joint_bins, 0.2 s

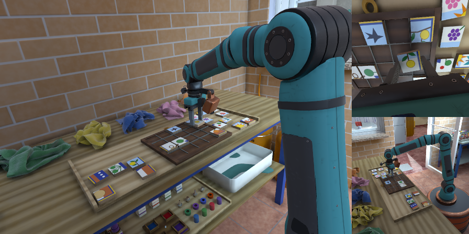R joints 16 8 100 0 72 150, 697 -176 73, -1 1 -100, 24 -97 -1, 53. Camera -20 380 457, 79 -49 -37, -55 -83 -9

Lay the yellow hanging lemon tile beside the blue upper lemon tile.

132 133 125 129 126 140 101
